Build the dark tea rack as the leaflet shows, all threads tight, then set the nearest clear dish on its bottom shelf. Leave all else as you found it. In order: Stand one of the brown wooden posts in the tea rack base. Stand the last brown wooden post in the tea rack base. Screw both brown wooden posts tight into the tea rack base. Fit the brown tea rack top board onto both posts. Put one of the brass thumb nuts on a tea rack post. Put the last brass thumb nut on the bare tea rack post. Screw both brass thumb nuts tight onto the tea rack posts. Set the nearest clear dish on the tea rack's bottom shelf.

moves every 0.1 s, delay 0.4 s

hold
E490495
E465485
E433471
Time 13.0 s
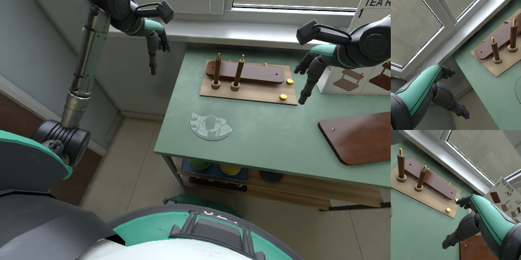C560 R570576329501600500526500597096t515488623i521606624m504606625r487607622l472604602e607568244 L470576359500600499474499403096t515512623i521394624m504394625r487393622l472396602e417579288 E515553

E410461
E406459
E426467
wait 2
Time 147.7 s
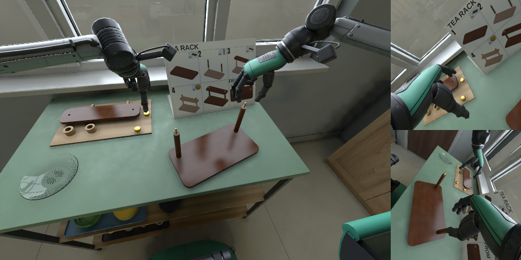C548 R543570346500600499400500508042t514518625i524575626m507575626r490540566l478540559e614526279 L460576353500600500519500402096t515512623i524394624m506394625r490460566l479461560e400523272 E489541

L467511513
L467511513
L467511513501501500500
L467511512
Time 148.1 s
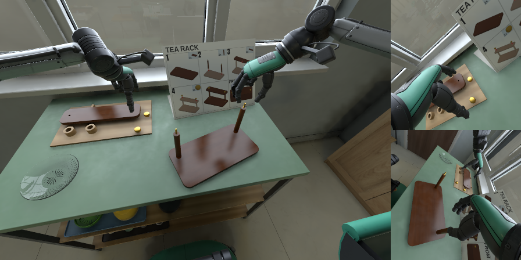C548 R543570346500600499400500508042t514518625i524575626m507575626r490540566l478540559e614526280 L448581358500600500518500402096t515512623i524394624m506394625r490460566l479461560e395526269 E489541

L467511513
L467511513500500500500e498503498
L467511513
L467510513
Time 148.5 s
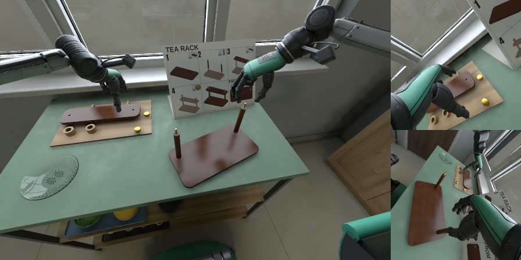C548 R543570346500600499400500508042t514518625i524575626m507575626r490540566l478540559e614526279 L433586364500600500517500401096t515512623i524394624m506394625r490460566l479461560e393529266 E489541

L467511512500501500500
L468511512
L469511512
L472510511
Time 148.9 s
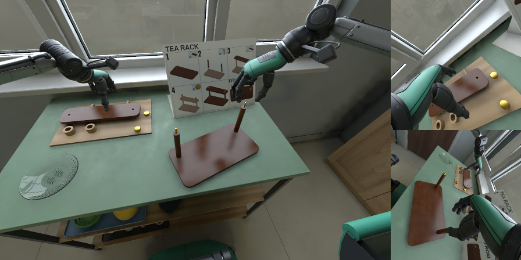C548 R543570346500600499400500508042t514518625i524575626m507575626r490540566l478540559e614526279 L421590368500600500517500401096t515512623i524394624m506394625r490460566l479461560e392531266 E489541

L476509509
L483506506
L489503504
L494501502
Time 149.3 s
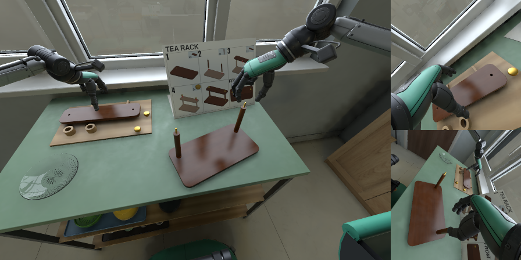C548 R543570346500600499400500508042t514518625i524575626m507575626r490540566l478540559e614526279 L406595374500600499516499401096t515512623i524394624m506394625r490460566l479461560e393534267 E489541

hold
hold
L500500500
hold
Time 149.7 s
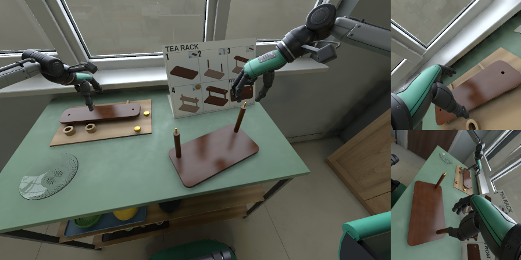C548 R543570346500600499400500508042t514518625i524575626m507575626r490540566l478540559e614526279 L400597376500600499516499401096t515512623i524394624m506394625r490460566l479461560e395537268 E489541

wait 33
L500504499
L500510499
L500517498
L501522498e502506501
L500522498501500500500
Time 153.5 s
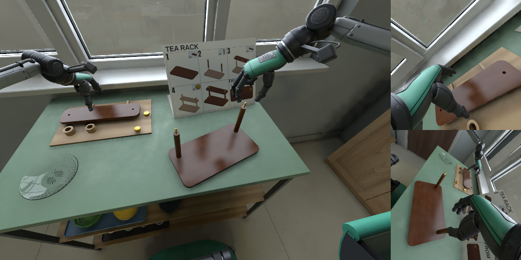C548 R543570346500600499400500508042t514518625i524575626m507575626r490540566l478540559e614526279 L399598376500600500516500401096t515512623i524394624m506394625r490460566l479461560e395537269 E489541

L500519499
L500519499
L500517500
L500515500
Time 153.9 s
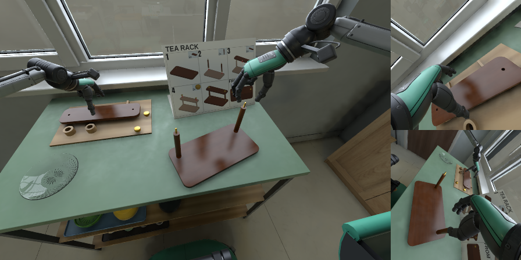C548 R543570346500600499400500508042t514518625i524575626m507575626r490540566l478540559e614526279 L400604376500600499516500401096t515512623i524394624m506394625r490460566l479461560e396539269 E489541

L500512500
L501507500
hold
hold
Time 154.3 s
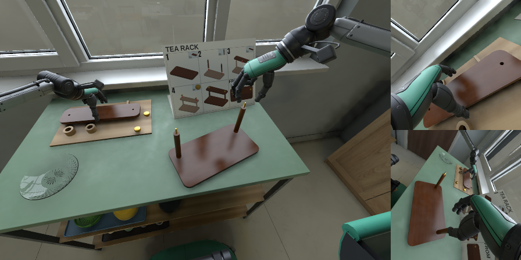C548 R543570346500600499400500508042t514518625i524575626m507575626r490540566l478540559e614526279 L400612376500600500516500401096t515512623i524394624m506394625r490460566l479461560e397543269 E489541

hold
hold
hold
hold
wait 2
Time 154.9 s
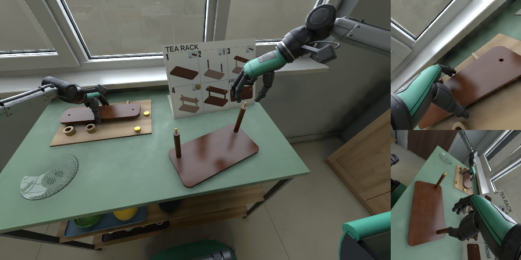C548 R543570346500600499400500508042t514518625i524575626m507575626r490540566l478540559e614526279 L400615376500600501516501401096t515512623i524394624m506394625r490460566l479461560e397544270 E489541

hold
Lt500492501i500508501m500504500
Lt500490501i500509501m500505500
Lt500491501i500508501m500505500
Lt500498500i500506500m500505500
Li500501500m500505500
Lm500505500
Lt500499501m500505500
L500498499t500491501i499506501m500503500
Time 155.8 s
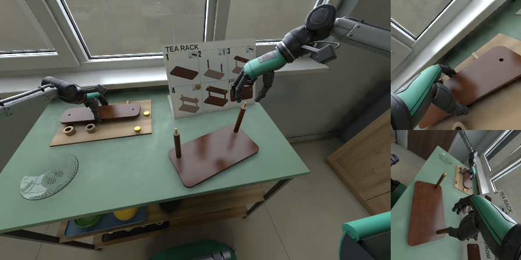C548 R543570346500600499400500508042t514518625i524575626m507575626r490540566l478540559e614526279 L400615376500600501516501401089t515504624i524402625m506399625r490460566l479461560e397544270 E489541

L500493499t501478502i499512502m500508501r500499498l500499498
L500487499t501466500i499518502m500514500r500500497l500500497
L502478500t501463499i499520501m500517499l501500497
L504470498r500500497l501500497
L507460497r500500497e491480494
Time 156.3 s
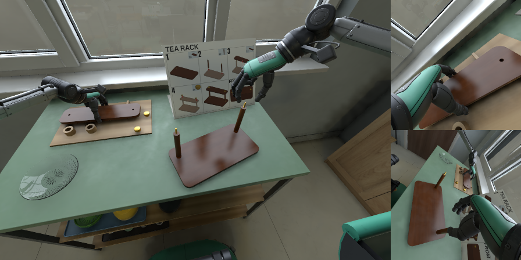C548 R543570346500600499400500508042t514518625i524575626m507575626r490540566l478540559e614526279 L400615375500600500516500401087t515504624i524403625m506403625r490460566l479461560e397544270 E489541

L512454495t502464498l500500498e491477494
L515449493r500500497l500500498e492476495
L518447492e493477493
L520446491r500499497l500499498e495478495
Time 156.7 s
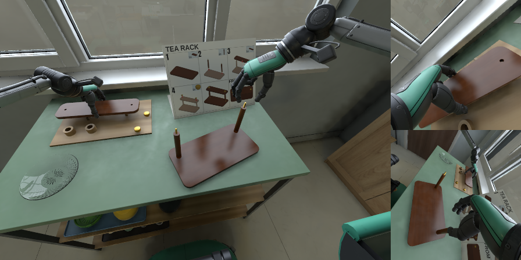C548 R543570346500600499400500508042t514518625i524575626m507575626r490540566l478540559e614526279 L401606375500600501516501401084t514503624i524404625m506404625r490460562l479461556e395541268 E489541

L525450490e497480496
L534461486e498483496
L543473483t503465499r500499498l500499499e500487499
L550486480499499500500e502491501
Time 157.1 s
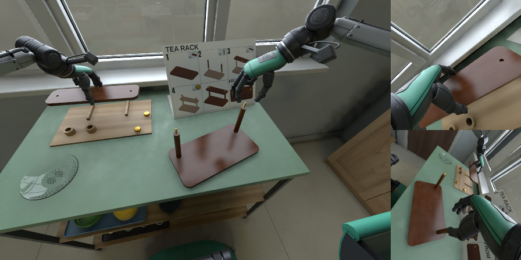C548 R543570346500600499400500508042t514518625i524575626m507575626r490540566l478540559e614526279 L407586373500600501516501401084t514502624i524404625m506403625r490460559l479461554e392532265 E489541

L552494479e505493505
L554498479r499498499l500499499e506493505
L553499479
L553499478500499499500
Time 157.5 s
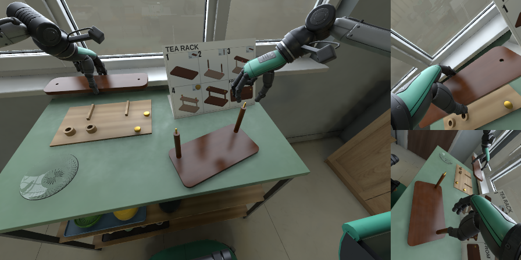C548 R543570346500600499400500508042t514518625i524575626m507575626r490540566l478540559e614526279 L419573368500600501516501401084t515502624i524404625m506403625r490459557l478459552e391525264 E489541

L553499478
L553499479e517494515
L552500479499500500500e520492516
L549499480499499500500
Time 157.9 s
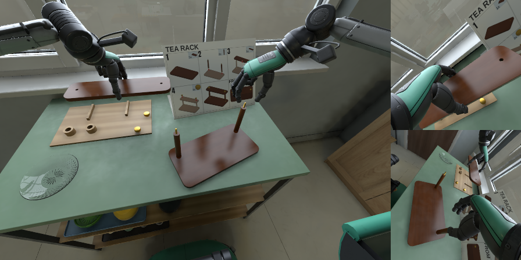C548 R543570346500600499400500508042t514518625i524575626m507575626r490540566l478540559e614526279 L443571358500600501517501402084t515503624i524404625m506404625r490457556l478458551e393522266 E489541

L543498482
L531500487
L518499492
L508499497
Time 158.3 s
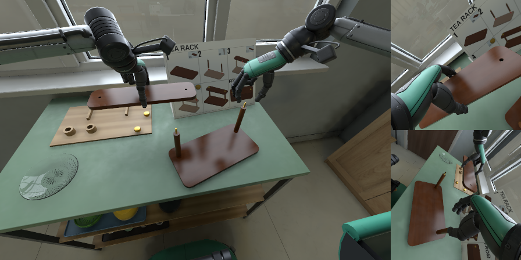C548 R543570346500600499400500508042t514518625i524575626m507575626r490540566l478540559e614526279 L464572350500600500519500402084t515503624i524404625m506404625r489457556l478458551e399521271 E489541

L503498498
L502499499
hold
hold
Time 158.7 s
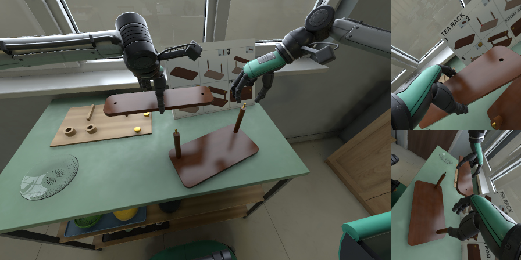C548 R543571346500600499400500508042t514518625i524575626m507575626r490540566l478540559e613526279 L475572345500600500519500402084t516503624i524404625m506404625r489457556l478458551e405520276 E489541

hold
Lt501464499i499519501
B499496502
B498490506
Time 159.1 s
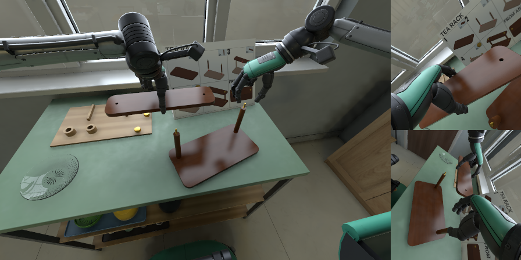C548 R543571346500600499400500508042t514518625i524575626m507575626r490540566l478540559e614526279 L476572345500600500519500402084t516503624i524404625m506404625r489457556l478458551e406520276 E489541

B496482510
B494475513
B492468517
B491463521
B490457524
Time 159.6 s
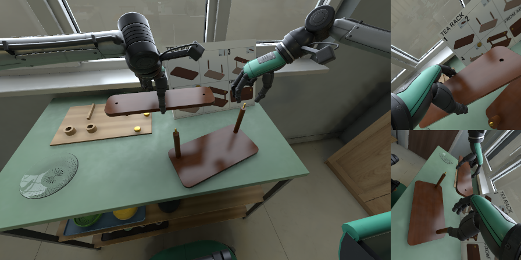C548 R544570346500600499400500508042t514518625i524575626m507575626r490540566l478540559e615526279 L476572345501600500519500402084t515503624i524404625m506404625r489457556l478458551e407520276 E489541

B490452527
B489449529
B488447530
B488445530
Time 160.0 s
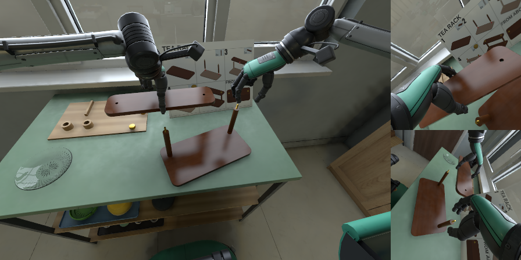C548 R543570346500600499400500508042t514518625i524575626m507575626r490540566l478540559e612526279 L476572345500600500519500402084t515503624i524404625m506404625r489457556l478458551e405520277 E489541

B488445530
B488447529
B489449528
B490452527
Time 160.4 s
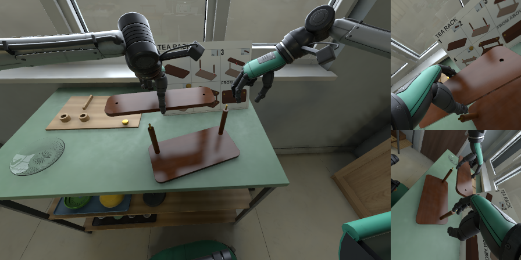C548 R543571346500600499400500508042t514518625i524575626m507575626r490540566l478540559e614526279 L476572345500600500519500402084t515503624i524404625m506404625r489457556l478458551e406520276 E489541

B490456525
B491461522
B493467518
B494474514
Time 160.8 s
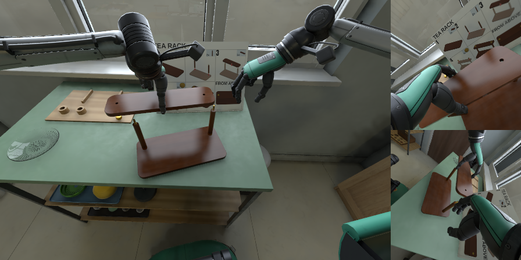C548 R543571346500600499400500508042t514518625i524575626m507575626r490540566l478540559e611526279 L476572345500600500519500402084t515503624i524404625m506404625r489457556l478458551e404520278 E489541

B495482510
B497489506
hold
hold
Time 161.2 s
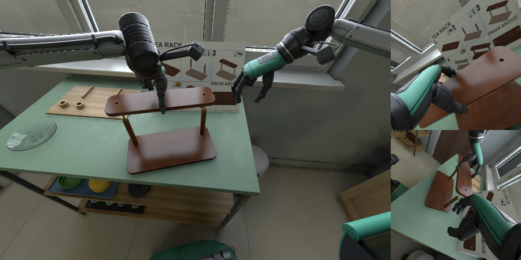C548 R543571346499600499400499508042t514518625i524575626m507575626r490540566l478540559e613526280 L476572345500600500519500402084t515503624i524404625m506404625r489457556l478458551e405520277 E489541

hold
hold
hold
L500503499
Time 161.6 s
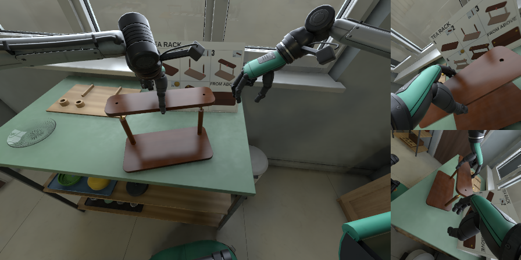C548 R543571346499600499400500508042t514518625i524575626m507575626r490540566l478540559e613526280 L476572345500600500519500402084t515503624i524404625m506404625r489457556l478458551e406520277 E489541

L499507500
L498509500
L498508500
L499506500
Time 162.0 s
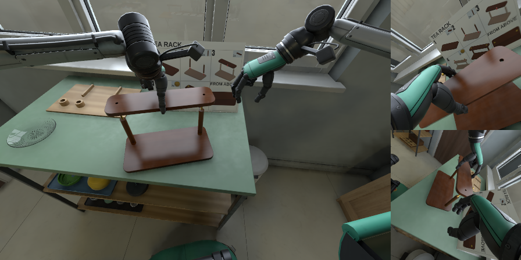C548 R543571346500600499400500508042t514518625i524575626m507575626r490540566l478540559e613526279 L476572345500600500519500402084t515503624i524404625m506404625r489457556l478458551e406520276 E489541

hold
L500500500
hold
hold
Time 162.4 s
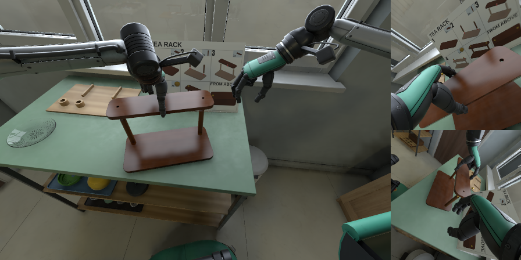C548 R543571346500600499400500508042t514518625i524575626m507575626r490540566l478540559e614526279 L475576345500600500519500402084t515503624i524404625m506404625r489457556l478458551e406522276 E489541

hold
hold
L500501499501499500500
L500503498
L499505498500499501500
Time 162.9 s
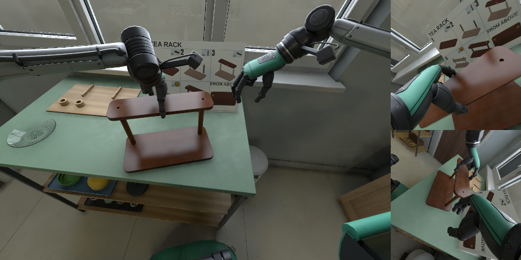C548 R543571346500600499400500508042t514518625i524575626m507575626r490540566l478540559e614526279 L475576345500600500519500402084t515503624i524404625m506404625r489457556l478458551e406522277 E489541

L499505499
L500505499
L500505499
L500505499
L500505500
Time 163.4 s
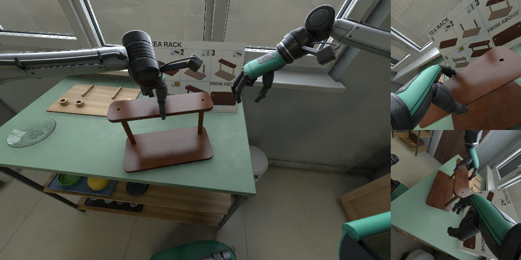C548 R543571346500600499400500508042t514518625i524575626m507575626r490540566l478540559e614526279 L475578345500600501520501402084t515503624i524404625m506404625r489457556l478458551e406523277 E489541

L500505500
L500505500
L500505500
L500505500
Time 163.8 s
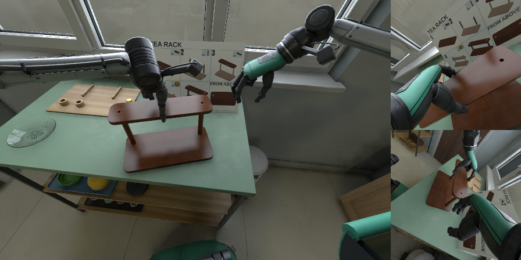C548 R543571346500600499400500508042t514518625i524575626m507575626r490540566l478540559e614526279 L475580345499600501521501402084t515503624i524404625m506404625r489457556l478458551e406524277 E489541

L500505499
L500505499t503465499m499517500
L500504499
L500504499
